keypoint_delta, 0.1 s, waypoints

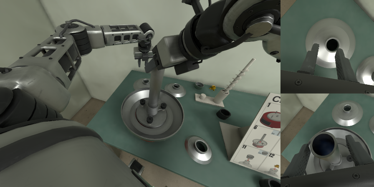R 59 145 264, -31 71 64, 90 1 43, 68. L 15 303 573, -5 94 34, 99 -1 17, 32. Base. Head 35 45. Camera 494, 0 71 71, 100 0 0

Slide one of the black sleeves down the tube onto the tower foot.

R501496495502499503503497502 L500500500
